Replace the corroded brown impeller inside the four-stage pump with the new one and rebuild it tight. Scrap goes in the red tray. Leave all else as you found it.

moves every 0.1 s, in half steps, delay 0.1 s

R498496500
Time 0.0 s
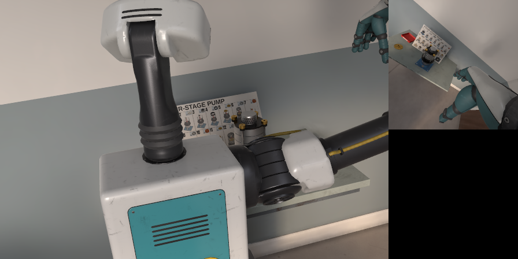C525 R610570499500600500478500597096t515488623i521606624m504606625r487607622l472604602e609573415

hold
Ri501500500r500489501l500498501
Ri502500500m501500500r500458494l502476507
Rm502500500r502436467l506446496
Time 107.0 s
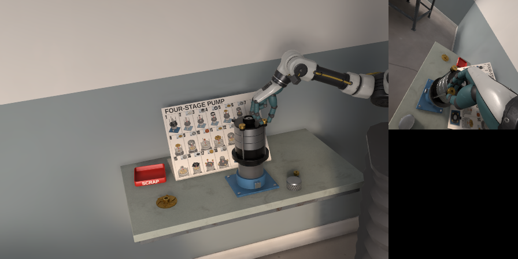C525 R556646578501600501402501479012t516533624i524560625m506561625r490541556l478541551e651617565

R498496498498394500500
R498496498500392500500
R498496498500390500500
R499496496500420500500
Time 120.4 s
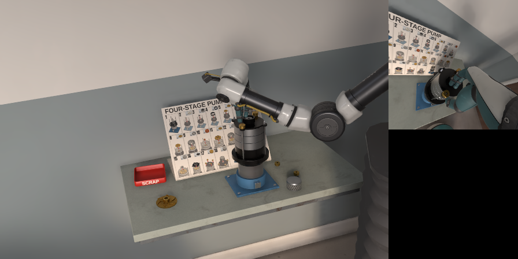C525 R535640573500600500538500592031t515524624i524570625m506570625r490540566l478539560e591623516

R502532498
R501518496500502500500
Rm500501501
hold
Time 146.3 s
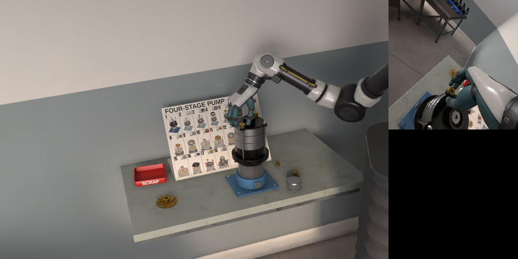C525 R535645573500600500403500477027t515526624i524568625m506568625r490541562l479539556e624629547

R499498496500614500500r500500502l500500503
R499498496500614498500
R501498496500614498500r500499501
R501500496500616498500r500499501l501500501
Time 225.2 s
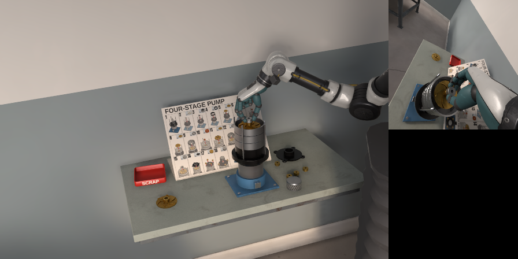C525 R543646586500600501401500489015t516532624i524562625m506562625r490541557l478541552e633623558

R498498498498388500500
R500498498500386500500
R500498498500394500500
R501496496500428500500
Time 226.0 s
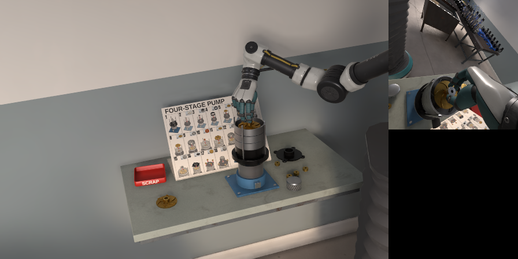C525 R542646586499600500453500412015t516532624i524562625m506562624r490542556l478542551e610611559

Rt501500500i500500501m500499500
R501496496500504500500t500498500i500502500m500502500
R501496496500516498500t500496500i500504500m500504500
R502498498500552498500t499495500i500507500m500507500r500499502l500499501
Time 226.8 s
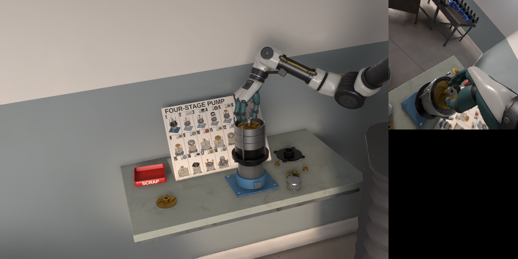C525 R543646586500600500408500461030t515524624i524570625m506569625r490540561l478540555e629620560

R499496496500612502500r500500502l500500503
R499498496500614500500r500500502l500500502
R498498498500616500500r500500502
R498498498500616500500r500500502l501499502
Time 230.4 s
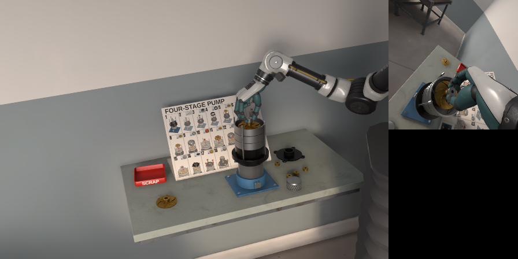C525 R543646586500600501407500462015t516531624i524560625m506562624r490541557l479540552e630620559

R500496500498386500500
R498496500498394500500r499501499l500501499
R498496498498430500500
R498496498500468500500
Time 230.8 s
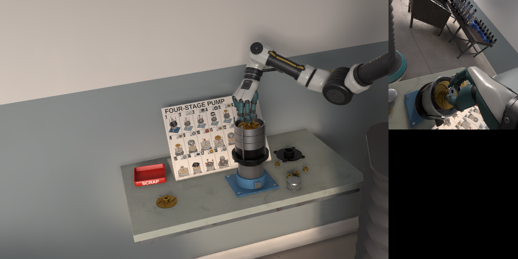C525 R543646586500600500450500413015t517531624i524561625m506562624r490542556l478542551e611611559

hold
Rt498525490r500501500
hold
Rt499513496i499493498m500494498
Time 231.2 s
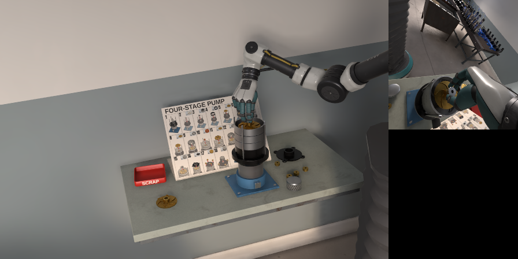C525 R543646586499600500454500411015t516532624i524561625m506562624r490543556l478542551e610610558

Rt501500500i500500501m500499500r500499500
R498496498t500498500i500502500m500502500
R500496498500508500500t500496500i500504500m500504500
R500496498500534498500t499495500i500507499m500506500r500499502l500499501
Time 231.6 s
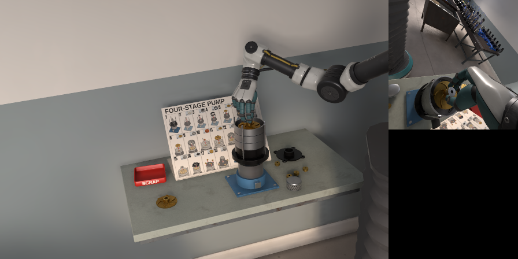C525 R542646586499600500453500412020t517528624i524563625m506564625r490542556l478542551e610611559

R502496498500572498500t498495500i500507500r500497503l501498505
R505496497498600500500t498497500r500499506l500499504
R505496497498612502500i500502500l501498504
R503496496500614502500r500500503l501499505
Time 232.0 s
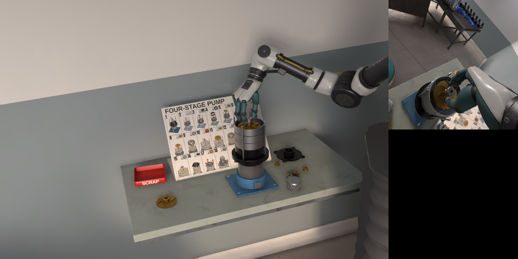C525 R542646586500600500412500453030t515524624i524570625m507569625r490540561l478540555e628619560

R499496494500612500500r500500502l501499504
R497496493500612500500r500500502
R499498496500612500500r500500502
R500498498500614500500r500500502l500500501
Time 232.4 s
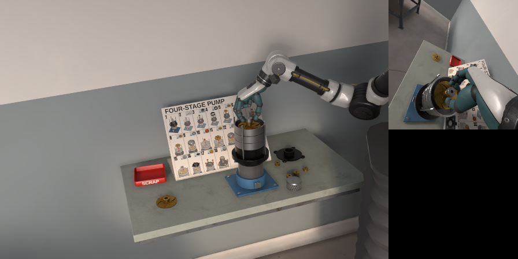C525 R542646586500600500404500526031t515524624i524570625m507569625r490540564l479539559e633629551

R500498498500614500500r500500502
R500498498500614498500
R500500498501614496500
R500500498499616496500
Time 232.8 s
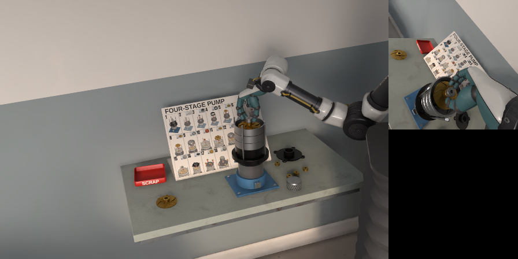C525 R542646586499600500448500586031t515524624i524570625m507569625r490540566l479539560e619635533

R501498496498616498500
R501498496500616498500
R501498496501614496500
R501496496501592496500
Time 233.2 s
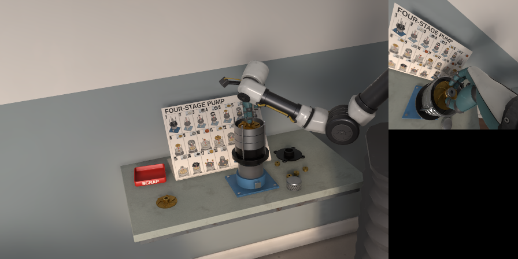C525 R542646586499600500523500597031t515524624i524570625m507569625r490540566l479539560e602629525

R501494496500550498500
hold
hold
hold
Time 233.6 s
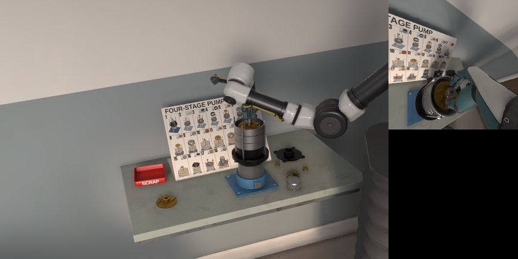C525 R542646586500600500544500590031t515524624i524570625m507569625r490540566l479539560e597625525

R501496496500502500500t500505500i500495500m500496500
Rt500509500i500491500
Rt500506500i500496500m500496500
R500496498500498500500i500496500m500496500
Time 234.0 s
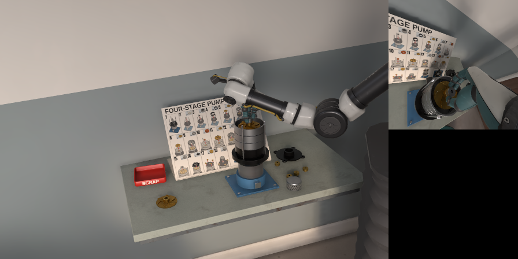C525 R542646586500600500545500590020t515529624i524563625m507565625r490540566l479539560e597625525

R502496498500490500500t500497500i500497500m500496500
R502498498500478500500t501503500i499499500m500499500
R503498496500446500500t501511497i499497499m500497498r500500498l500501498
R501498496500412500500t501519495i499495498m499495498r500500497l501500497
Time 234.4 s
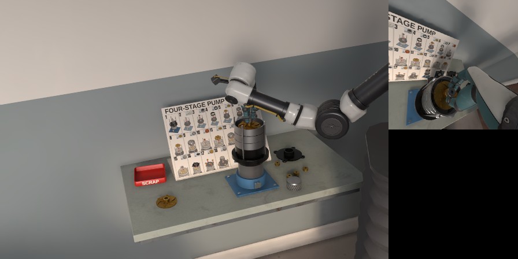C525 R542646586500600500529500596019t516529624i524563625m507563625r490540565l479539559e600627525

R502496498500392500500t501520493i499492497m499493497
R502496498500388500500t501521493i499490497m499492497r500500497l501501497
R502496500502388500500t501523492i498489497m500491496r500500497l501501497
R502496500502386502500t501525490i498488496m500489495
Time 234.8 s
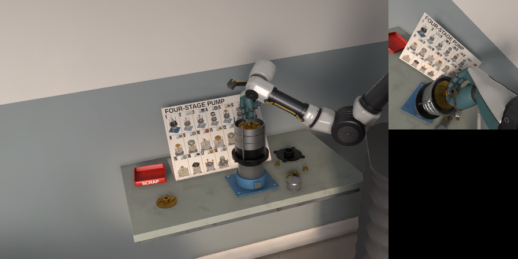C525 R542646586500600500458500591016t516531624i524562625m506563624r490540561l479540555e616634530

R502496500500386502500r500500497l500500498
R502496500500388500500m500490496l500500498
R500496500500388500500r500501497l500500498
R500496500500388500500
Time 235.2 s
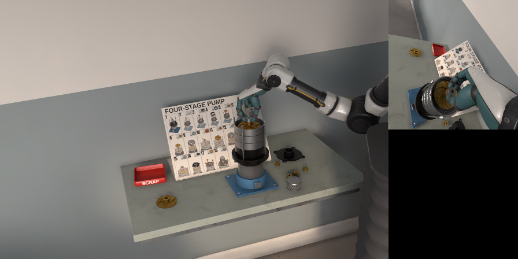C525 R542646586501600501407500536015t516531624i524561625m506563624r490540558l479540553e631630548

R500496500498388502500l500501498
R500496500498388502500
R500496500498388502500t500524490r499501499
R498496500498388500500
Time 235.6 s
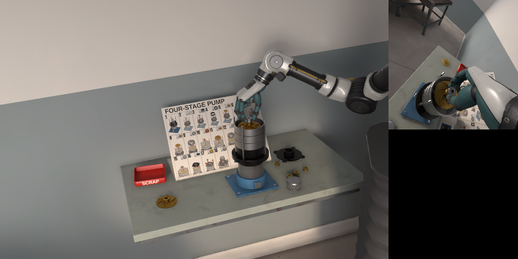C525 R543646586500600500407500462015t516532624i524562625m507563625r490541557l478541551e630620560

R498496500500388500500
R498496500500394500500r500502499l500501500
R498496498498428500500
hold
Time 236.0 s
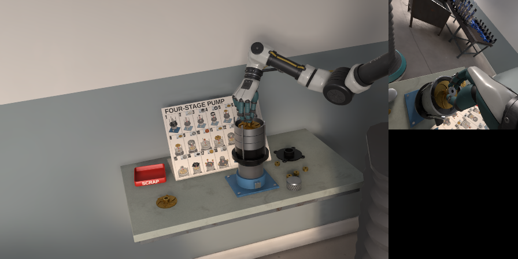C525 R543646586499600500451500413016t516532623i524562625m507563625r490543556l478542551e611611559

hold
R499496496500500500500
hold
Rt500513496i499494498m499495498
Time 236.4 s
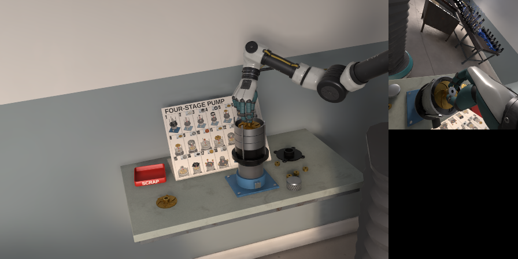C525 R543646586499600500454499411016t516531623i524562625m507563625r490543556l478542551e610610559

Rt500501500i500500501m500499500
R499496496500502498500t500498500i500502500m500502500
R499496496500508498500t500497500i500504500m501505500
R500496498500534500500t500496500i500506500m500506500r500499502l500499501
R502496498500570500500t499496500i500506500r500500504l500500503
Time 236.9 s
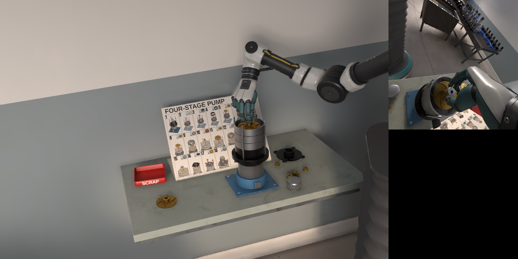C525 R542646586500600500447500415025t516527624i524565625m507567625r490543556l478542551e612612559

R504496499500600500500t499496500r500499504l500499503
R505496497500612500500t499498500r500498507l501498506
R503496496500614500500t499500500r500498505
R499496494500614502500r500500503l500500503
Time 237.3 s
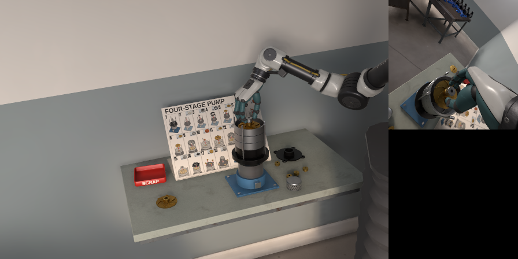C525 R543646586501600501404501471031t515523624i524569625m507569625r490541563l478540557e631621559

R497496493500612502500r500500502l500500502
R499498496500612502500
R498498498500614500500l501499502
R500498498498614498500r500499501
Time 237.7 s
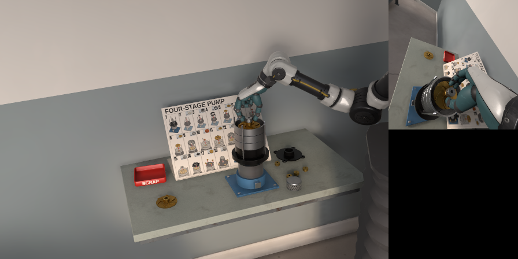C525 R542646586499600500410499545030t515524624i524569625m507569625r490541565l478539559e631631546

R500498498498614498500
R500498498500616498500
R499500496500614498500
R499498496501614496500
